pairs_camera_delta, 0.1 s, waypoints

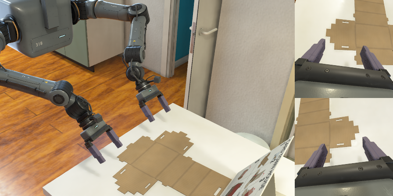R -139 203 1315, 59 81 6, -54 45 -71, 94. L 53 69 1529, 51 86 -3, -68 38 -63, 94. Base. Camera 987, 3 -84 -54

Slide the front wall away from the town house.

R: position x=+2 y=+19 z=+18 rotation rx=-0.2 ry=+0.4 rz=+0.2 grip=-38 | L: position x=-3 y=+22 z=+14 rotation rx=+0.1 ry=+0.0 rz=+0.0 grip=-38 | base forward=+0 left=+0 turn_left=+0.0
